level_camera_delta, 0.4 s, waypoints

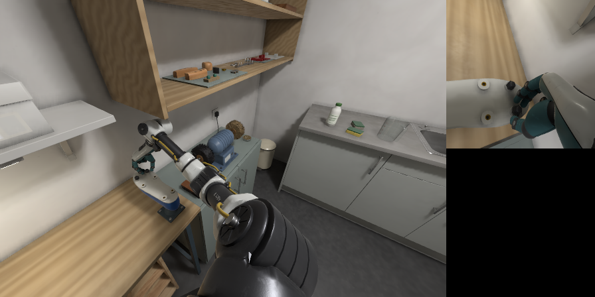R -348 512 520, 0 100 -1, -95 0 -30, 22, tips 15 28 124, 23 65 126, 6 66 125, -10 40 66, -21 39 60. Base. Camera 1535, 0 60 80, 100 -1 0

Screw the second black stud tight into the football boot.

R500500500500502500491t500504500i500494500m500495500r500500500l500500500 B500500500
